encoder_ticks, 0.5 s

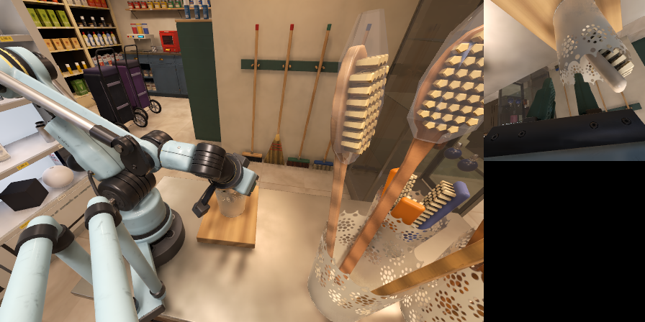R joints 49 -31 116 40 84 -76, 247 -75 153, 56 34 -76, -43 90 9, 32. Camera 48 -367 482, 44 68 -59, 84 -55 0
2610,1695,3367,2508,3005,1188,32

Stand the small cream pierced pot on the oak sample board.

2690,1607,3077,2512,3058,1127,32
